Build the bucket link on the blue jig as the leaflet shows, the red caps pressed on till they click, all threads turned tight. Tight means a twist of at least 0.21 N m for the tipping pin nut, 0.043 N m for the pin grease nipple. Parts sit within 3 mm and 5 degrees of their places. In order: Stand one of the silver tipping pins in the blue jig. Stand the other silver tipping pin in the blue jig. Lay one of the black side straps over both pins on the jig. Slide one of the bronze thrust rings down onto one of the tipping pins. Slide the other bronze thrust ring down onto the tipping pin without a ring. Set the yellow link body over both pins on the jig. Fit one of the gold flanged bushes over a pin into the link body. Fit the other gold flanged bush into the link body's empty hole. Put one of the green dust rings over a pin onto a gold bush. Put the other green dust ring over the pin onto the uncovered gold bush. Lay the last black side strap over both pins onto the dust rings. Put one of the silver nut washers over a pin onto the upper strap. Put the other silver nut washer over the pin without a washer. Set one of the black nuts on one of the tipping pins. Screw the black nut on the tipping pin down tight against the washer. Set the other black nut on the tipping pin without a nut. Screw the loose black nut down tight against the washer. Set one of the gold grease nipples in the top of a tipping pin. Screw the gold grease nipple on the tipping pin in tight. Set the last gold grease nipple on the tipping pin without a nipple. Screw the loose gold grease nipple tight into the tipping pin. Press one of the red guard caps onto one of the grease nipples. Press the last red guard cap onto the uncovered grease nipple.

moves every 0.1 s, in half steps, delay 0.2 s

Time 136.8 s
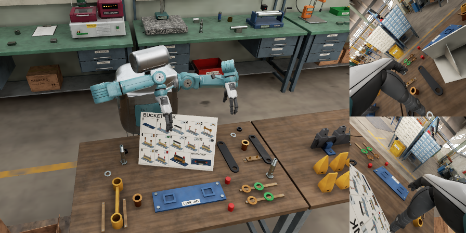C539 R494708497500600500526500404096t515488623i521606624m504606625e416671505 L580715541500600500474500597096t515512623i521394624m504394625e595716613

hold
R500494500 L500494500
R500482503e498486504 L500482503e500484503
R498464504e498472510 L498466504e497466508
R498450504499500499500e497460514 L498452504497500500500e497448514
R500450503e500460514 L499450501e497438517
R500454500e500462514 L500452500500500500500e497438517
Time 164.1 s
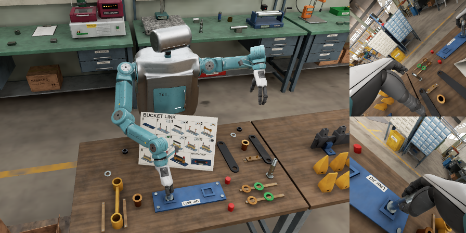C539 R497757432504600506521505402016t515530624i525560625m506562625e437710504 L610687526500600500480500598096t515512623i521394624m504394625e627677608

R505502509489500505500e494506503
R507502510491500505500e496506504
hold
R501500504499500501500
R499500501t504523492i496486495
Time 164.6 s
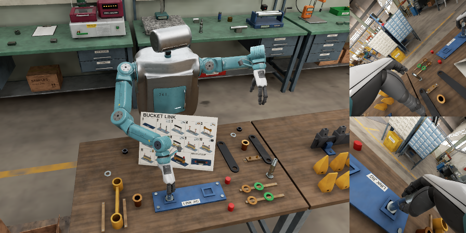C539 R498758434499600499521499402016t515530624i525560625m506562625e436711504 L610687526500600500480500598096t515512623i521394624m504394625e627677608

hold
hold
hold
Li501500500
Li502500500m501500500
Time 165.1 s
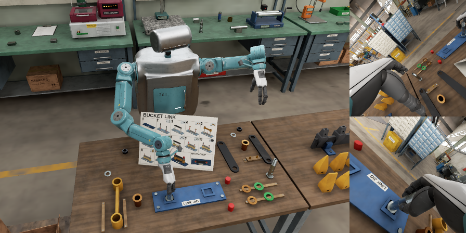C539 R498758434499600498521499402016t515530624i523561625m506562625e436711504 L610687526500600500480500598096t515512623i523395624m505394625e627677608

Lm502500500
Li502500500
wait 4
R500498500
hold
hold
hold
R500500500t502515495i499491497m500492496
Rt500503500i500498500m500499500
Rt500499500i500501500m500501500
Rt500499500i499502500m500501500
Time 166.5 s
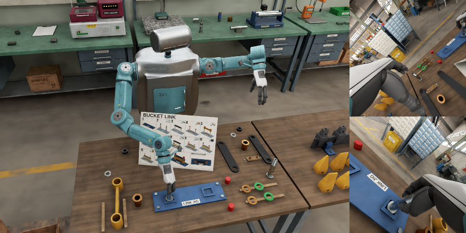C539 R498758434499600498521499402018t515529624i524562626m506563626e436711504 L610687526500600500480500598096t515512623i524395624m506394625e627677608

Rt500498500i499502500m500502500
Rt500498500i499502500m500502500
Rt500493500i500508500m500508500
Ri500510499m500508499
hold
Ri500503500m501502500
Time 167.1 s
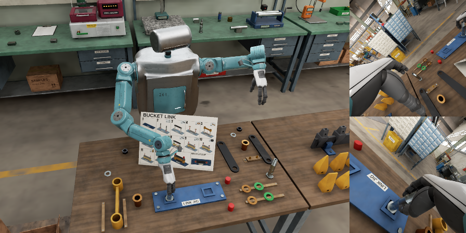C539 R498758434499600498521499402029t515524624i523568626m506569626e436711504 L610687526500600500480500598096t515512623i524395624m506394625e627677608

R500496500i500499500 L501504499500498500500t500496501i500507501m500504500
R500488500 L507514493500494500500t500491501i500513501m500510500
R499472499 L516528488500488500500t500489501i500514501m500512500
R499452499 L527546479500482500500t500487500i500511500m500512500
R499432501 L535562470500476500500t500488500i500511500m500512500
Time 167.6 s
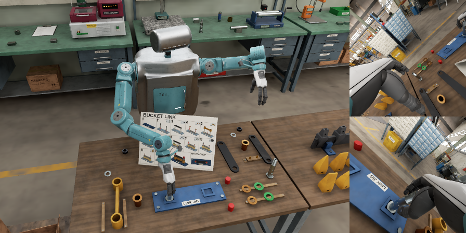C539 R498756434499600498521499402037t515521624i523572625m507573625e436710504 L611689525500600500477500597088t515506624i524405626m506400625e627680607

R497420503 L542574460500468500500t500488500i500511500m500512500e500514492
R484418504 L542578451500464500500t500487500i500511500m500512500e501528475
R457428516501498499500 L535578441499464499500t500490500i500505500m500510500
R432438527 L521574433499466499500t500496500i500504500m500505500
R417440532503498500500 L514566434499466499500t500497500m500503500
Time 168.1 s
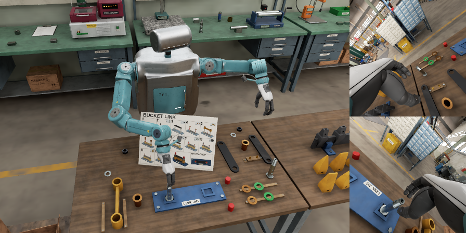C539 R496738435499600498521498402036t515521624i523572625m507573625e430704501 L620707516499600500453499588052t515487624i524422626m506419625e627691599

R416442534503496500500 L514556442500468497500t500496499i500504499m500503499
R416444534e416478514 L519548451500472497500t500501500i500500499m500501500
R414444532 L527544450499472499500t500499500i500499500
R414442532501498499500 L532546438499468499500t500501500
R414444535501496499500 L536550427499466499500
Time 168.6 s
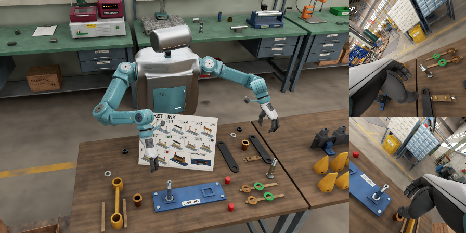C539 R475722443500600499524499403036t515521624i523572625m507572625e409699504 L625722500500600500430500572043t515483624i524425625m506424625e622704582

R413446533503496500500 L536550424499468499500
R414446532 L533544433499472499500
R417444532503498500500 L527536444499476499500
R424448531 L521528455499482499500
R436456525503498500500 L515518469499488499500
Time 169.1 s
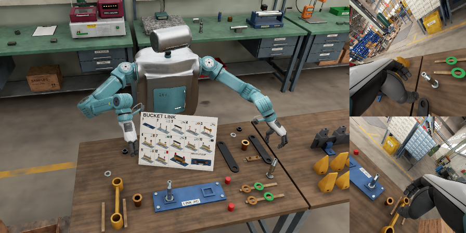C539 R453707452500600499526499403036t515521624i523572625m507572625e391694512 L633735483499600500413499550044t515483624i524423625m506424625e613710563

R450466520 L510512482499492499500
R466476513500498500500 L506506492
R477486508
hold
hold
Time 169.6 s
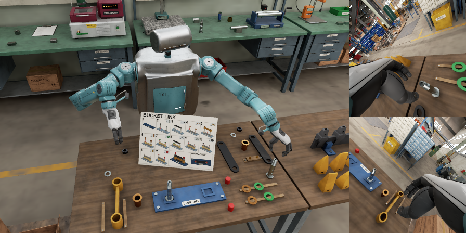C539 R439698458501600499528499404036t515521624i523572625m507572625e383690518 L636738477500600500409500542044t515483624i524423625m506424625e610710558

hold
hold
hold
L496510490
L493522479
R500500500 L492538477
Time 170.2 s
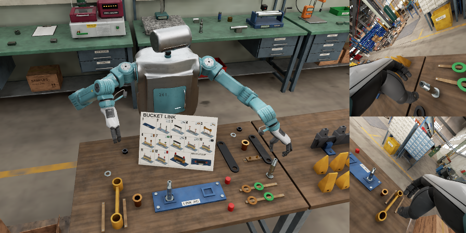C539 R438698458501600500528500404036t515521624i523572625m507572625e383690518 L636739477500600499409500542044t515483624i524423625m506424625e609710558

L493550481
L497558489
L499558496
L500556500
L500552500
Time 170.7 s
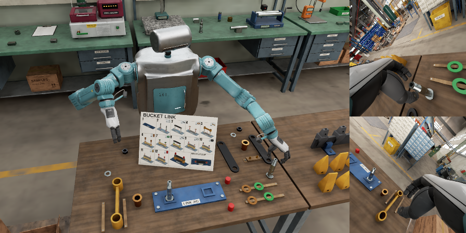C539 R438698458501600500528500404036t515521624i523572625m507572625e383690518 L635750472500600500409500542044t515483624i524423625m506424625e605714555

L500540500
L500526500
L500512500
hold
hold
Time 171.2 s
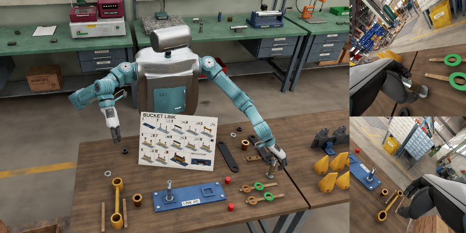C539 R438698458501600500528500404036t515521624i523572625m507572625e383690518 L635761472500600500409500542044t515483624i524423625m506424625e604717556

Lt500497500i500503500m500503500
Lt500495500i500505500m500505500
Li500505500
Lt500496500i500505500m501505500
Lt500497500i500505500m501505500
Lt500497500i500505500m500505500
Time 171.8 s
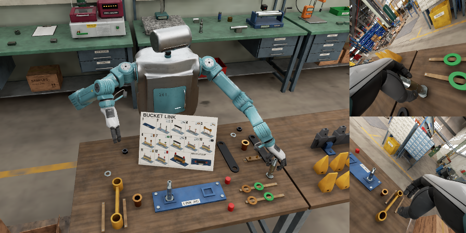C539 R438698458501600500528500404036t515521624i523572625m507572625e383690518 L635761472500600499409500542034t515478624i524429625m506429625e604717556

Lt500497500i500505500m500505500
Lt500497500i500505500m500505500
Lt500496500i500505500m500505500
Li500506500m500505500
Lt499496500i500506500m500503500
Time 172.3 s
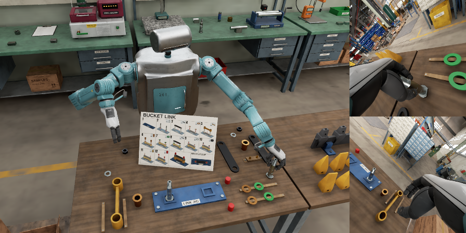C539 R438698458501600500528500404036t515521624i523572625m507572625e383690518 L635761472500600499409500542023t516474624i524437626m507436625e604717556

Lt499500500i500501499m500501499
Lt500491498i499504498m500505498
Lt502481494i498508496m499509495
Lt503474491i498512496m499513494
Lt502476492
Lt502476492i498512496
hold
Li497512496
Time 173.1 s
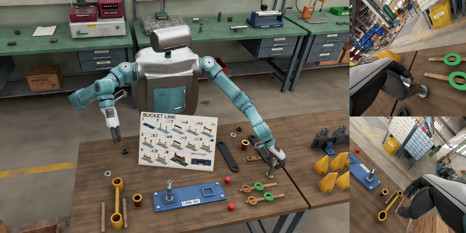C539 R438698458501600500528500404036t515521624i523572625m507572625e383690518 L635761472500600499409500542016t516471624i524440625m506439625e604717556

hold
L500492500
L500478500
L490460501500504500500e513484502
L470446501500512500500
L449450502500524500500
L433466503500534500500
L442484503501530501500
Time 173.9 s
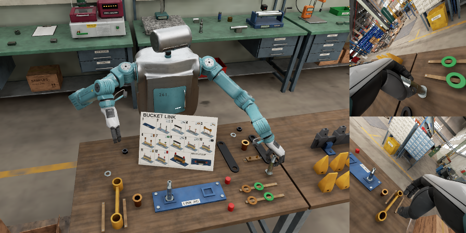C539 R438698458501600500528500404036t515521624i523572625m507572625e383690518 L629752472500600500413500550016t515471624i524440625m506439625e607715558

L469494502
L492496500500504500500
hold
hold
hold
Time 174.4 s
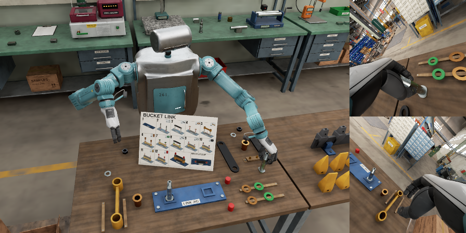C539 R439698458500600500528500404036t515521624i523572625m507572625e383690518 L621750473500600500421500561016t515471624i524440625m506439625e607716560

Le513480502
Le523464503
Le525456503
L500496500e523456501
Le520456500
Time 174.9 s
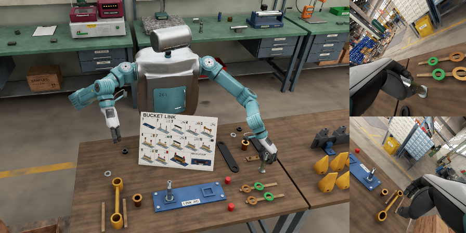C539 R439698458500600500528500404036t515521624i523572625m507572625e383690518 L621751473500600500421500561016t515471624i524440625m506439625e611710561

L500496500e516458499
Le514458497
Le513458499
Le511458497
Le507460496
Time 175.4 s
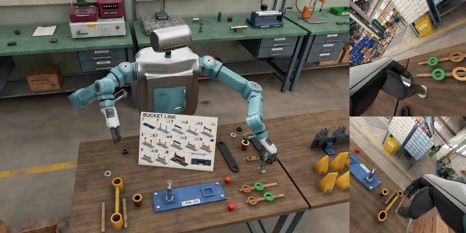C539 R438698458500600500528500404036t515521624i523572625m507572625e383690518 L621751473500600500421500561016t515471624i524440625m506439625e615700561

hold
Le501486499
hold
hold
hold
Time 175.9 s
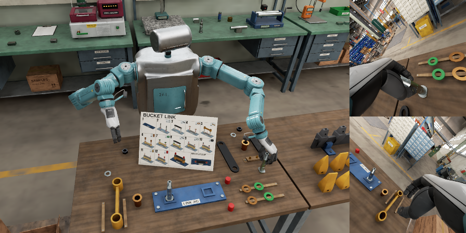C539 R439698458500600500528500404036t515521624i523572625m507572625e383690518 L621750473500600500421500561016t515471624i524440625m506439625e616694560

L467492501500516500500
L436490503500532500500
L418488504500538500500
L419486502501538501500
L422486497501540501500
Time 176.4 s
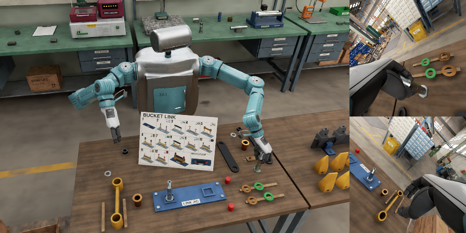C539 R438698458501600500528500404036t515521624i523572625m507572625e383690518 L611749473500600500433500574016t515471624i524440625m506439625e617694562

L424486493499540501500e499492493
L425486488499540501500e495492486
L425486486501538501500e491494481
L428486480500538500500e486498477
L427488476500540500500e484498474
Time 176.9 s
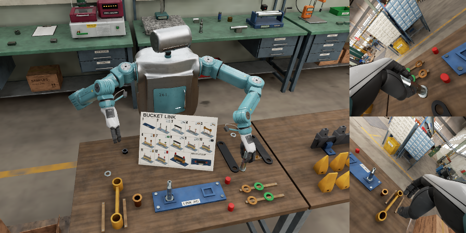C539 R438698458500600500528500404036t515521624i523572625m507572625e383690518 L591747471500600500463500593016t515471624i524440625m506439625e616693559

R500500500 L431486472500540500500e480496467
L433486467499538501500e477496464
L436486462499538501500
L436486456500540500500
L436486453500540500500
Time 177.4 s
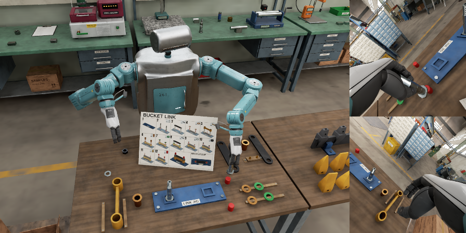C539 R439698458500600500528500404036t515521624i523572625m507572625e383690518 L573744464500600500498500600016t515471624i524440625m506439625e610693551

L437486452499538501500
L439486451499538501500
L440488449499538501500
L439496451500538500500
L443508455500536500500
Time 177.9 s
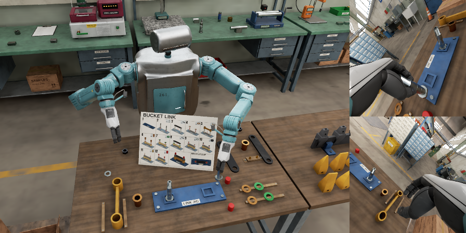C539 R439698458500600500528500404036t515521624i523572625m507572625e383690518 L556742451499600501533500594016t515471624i524440625m506439625e597693538

L458530468499526499500
L478550483499516499500
L493546493
L499532499t502476491m499512496
L500514500
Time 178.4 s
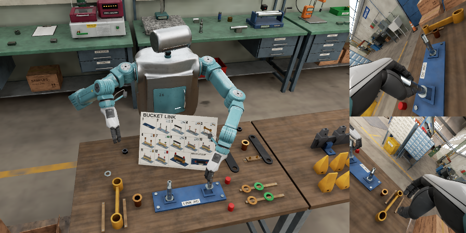C539 R439698458500600500528500404036t515521624i523572625m507572625e383690518 L547750444499600501552499586016t515471624i524440625m506439625e583697531

hold
hold
hold
hold
L497502494504500496500
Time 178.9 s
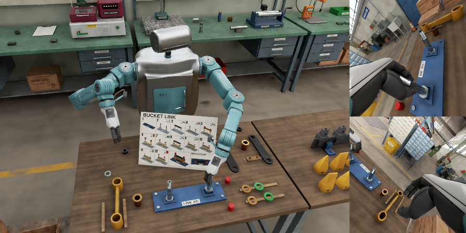C539 R439698458501600500528500404036t515521624i523572625m507572625e383690518 L547753444499600501552500586016t515470624i524440625m505439626e583699531

L495508489510500490500
L492510489512502489500
L492510491509502492500
L494506494504500496500
L497502494
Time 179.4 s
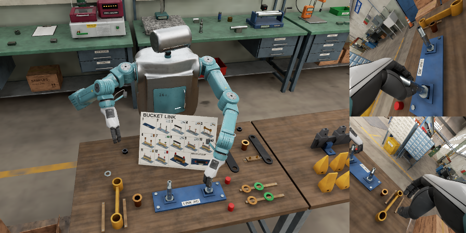C539 R438698458500600500528500404036t515521624i523572625m507572625e383690518 L546755442506600508552491585016t515470624i524440625m505438626e572697527

L500500497496500501500
L501500501493500504500
L505502509491500505500i498513495m500513493
L507504510490500507500e548510521
L507506513490500507500e545510521
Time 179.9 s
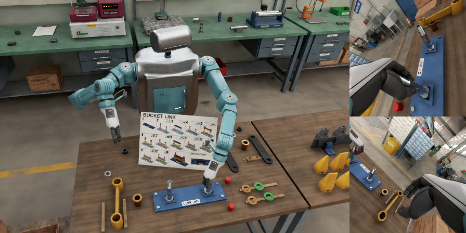C539 R439698458501600500528500404036t515521624i523572625m507572625e383690518 L546756441504600504552494585016t515470624i524440625m505438626e575699528

L505502511491500505500e536510518
L504500507494500503500e521506510
Le508502503
hold
hold
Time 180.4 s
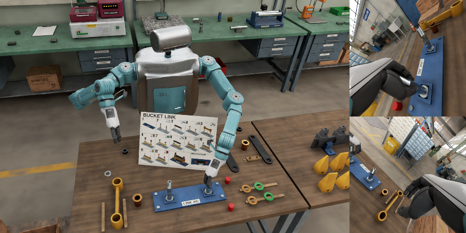C539 R438698458501600500528500404036t515521624i523572625m507572625e383690518 L547758443500600498552502585016t515470624i524440625m505439625e582701532

hold
L500502500t501488497i498506498m500506498
Lt499500500i500501500m500501500
Lt500501500i500499500m500499500
Lt500501500i500498500m500498500
Lt500501500i500498500m500498500
Lt500502500i500497500m500497500
Lt500508500i500489500m500491500
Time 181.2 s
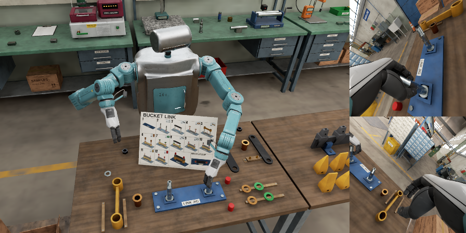C539 R438698458501600500528500404036t515521624i523572625m507572625e383690518 L547758443500600498552502585021t515473624i524437626m505437626e582701532

Lt500509500i500490500
Lt500505500i500493500m501494500
Lt500499500
Lt500498500m501499499
hold
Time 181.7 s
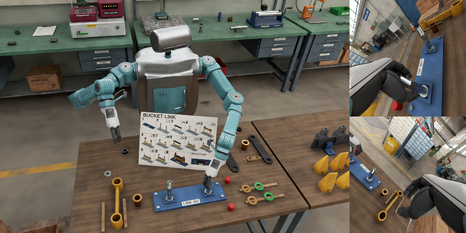C539 R438698458501600500528500404036t515521624i523572625m507572625e383690518 L547758443500600498552502585037t515479624i524427626m506428626e582701532

L500494500i499500500
L500482500
L500460500
L500438500
L500418500
L501408501e514450497
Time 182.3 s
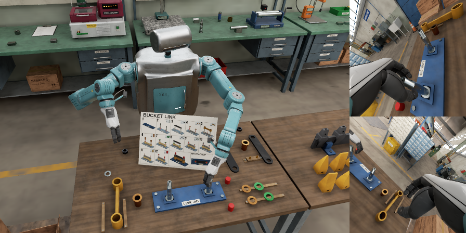C539 R439698458501600500528500404036t515521624i523572625m507572625e383690518 L547750443500600498552502585037t515479624i523427626m507427625e584697531

L508416509501494501500t500506500i500494500m500494500
L522438520501484501500t500511500i500489500m500489500
L537470533501472501500t500514500i500486500m500486500
L546496542500464500500
L551514548500462500500
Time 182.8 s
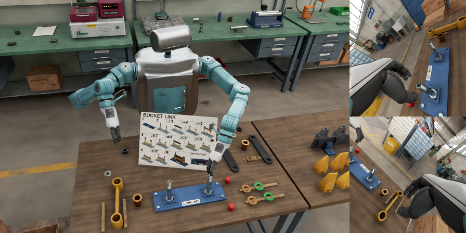C539 R438698458501600500528500404036t515521624i523572625m507572625e383690518 L552732447500600498542502591056t515488624i523417626m507417625e593688535

L553518549501462501500
L553520549501460501500
L551520548501460501500
L553518546500460500500e537500542
L553518546500460500500e534500542
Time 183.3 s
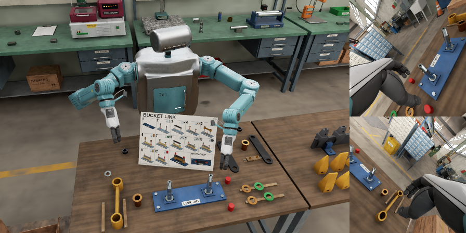C539 R438698458501600500528500404036t515521624i523572625m507572625e383690518 L565737460500600498508502600066t515494624i523413626m507412625e607689547

L551518548501460501500e530502537
L551520548501460501500
L553520546501460501500
L554518548503460500500
L553518549501460499500
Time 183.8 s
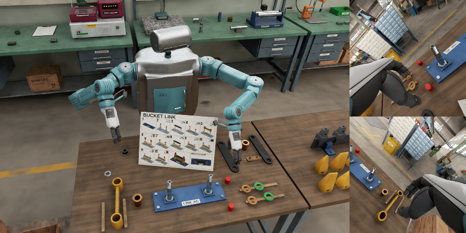C539 R438698458501600500528500404036t515521624i523572625m507572625e383690518 L579742472500600498472502596066t515494624i523412626m507412625e615690557

L551518548500462500500
L551520548500462500500
L551520548503460500500
L551518548503460500500
L554518548501460501500e512496530
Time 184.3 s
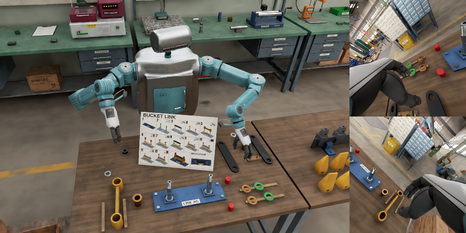C539 R439698458501600500528500404036t515521624i523572625m507572625e383690518 L593746484500600499440501580066t515494624i523412626m507412625e620692566

L554518548500460500500
L553518549501462499500
L551520548501462499500
L553518546500460500500
L551518548501460501500
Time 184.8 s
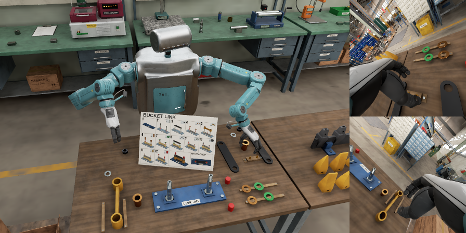C539 R438698458501600500528500404036t515521624i523572625m507572625e383690518 L607751497500600499415501553066t515494624i523412626m507412625e623692574

L553518549501460501500
L554520548500460500500
L553520546500460500500
L551518548501460499500
L551518548501462499500
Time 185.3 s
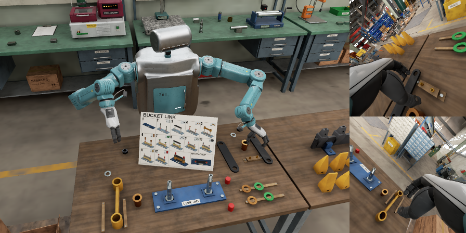C539 R438698458501600500528500404036t515521624i523572625m507572625e383690518 L621756510500600499402500519066t515494624i523412626m507412625e625693581

L553518549501462501500
L551518548501460501500
L549526542500464500500
L536540532500472500500e500502500
L522542520500484500500
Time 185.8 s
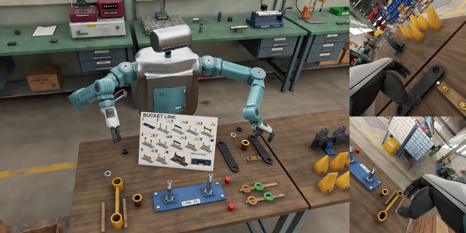C539 R438698458501600500528500404036t515521624i523572625m507572625e383690518 L635762522499600500401499485066t515494624i523412626m507412625e626693586

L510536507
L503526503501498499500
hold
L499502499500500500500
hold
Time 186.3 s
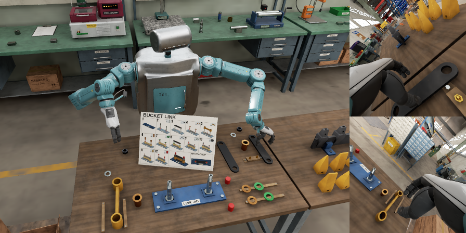C539 R438698458501600500528500404036t515521624i523572625m507572625e383690518 L638769524500600500403500477066t515494624i523412626m507412625e625695585

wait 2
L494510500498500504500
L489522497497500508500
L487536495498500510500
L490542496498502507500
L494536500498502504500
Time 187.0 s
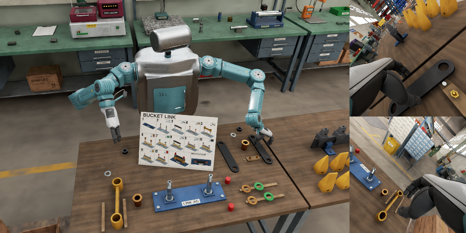C539 R438698458501600500528500404036t515521624i523572625m507572625e383690518 L636774524495600499403495477066t515494624i523412626m507412625e625696585

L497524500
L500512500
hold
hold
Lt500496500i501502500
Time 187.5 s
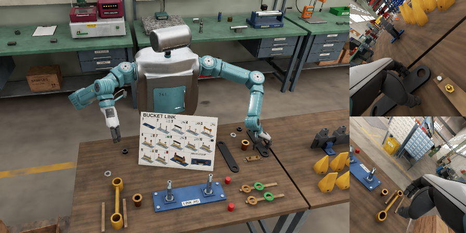C539 R438698458501600500528500404036t515521624i523572625m507572625e383690518 L635778524494600498403494477066t515494624i523413625m506412625e624698584

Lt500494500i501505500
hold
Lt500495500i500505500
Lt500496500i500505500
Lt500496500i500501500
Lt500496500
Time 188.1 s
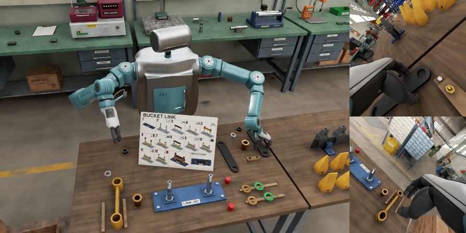C539 R438698458501600500528500404036t515521624i523572625m507572625e383690518 L636779524494600498403494477058t515487624i524414625m506413625e624698584

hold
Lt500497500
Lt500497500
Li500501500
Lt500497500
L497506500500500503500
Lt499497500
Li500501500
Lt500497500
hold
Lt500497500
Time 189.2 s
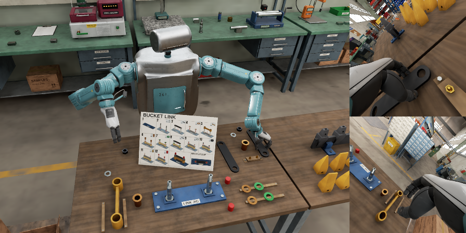C539 R438698458501600500528500404036t515521624i523572625m507572625e383690518 L635779524494600498403494477049t515477624i524414625m506413625e624698584

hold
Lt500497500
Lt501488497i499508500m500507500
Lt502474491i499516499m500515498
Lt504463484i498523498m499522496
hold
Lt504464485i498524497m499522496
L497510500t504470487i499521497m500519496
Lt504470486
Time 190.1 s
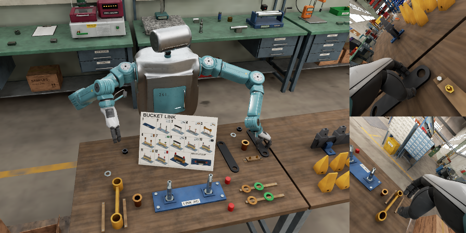C539 R438698458501600500528499404036t515521624i523572625m507572625e383690518 L636778523493600498403493477036t515468622i523417625m506416625e625697584

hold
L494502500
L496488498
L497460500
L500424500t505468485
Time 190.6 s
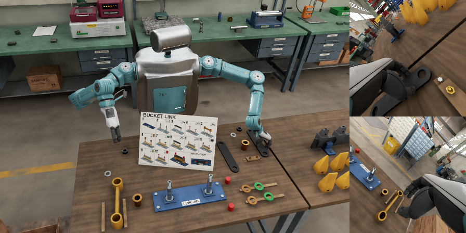C539 R438698458501600500528500404036t515521624i523572625m507572625e383690518 L635778523492600498403492477036t515469623i524418626m507417625e625697584

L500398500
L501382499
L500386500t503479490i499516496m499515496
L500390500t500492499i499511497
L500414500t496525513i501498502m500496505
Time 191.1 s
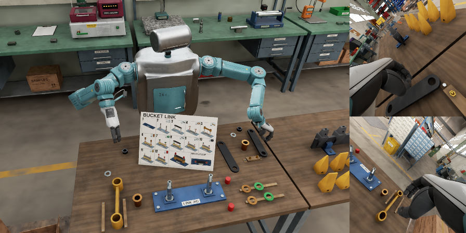C539 R438698458501600500528500404036t515521624i523572625m507572625e383690518 L635755523493600498403493477000t519441611i523435623m506434621e627690590

L500456500t496522512i501499502m501495506
Lt497517510i501500502m501497505
L500502500i500503501m500503501
L500500500t500497501i500505500m500505500
Li500506500m500506500
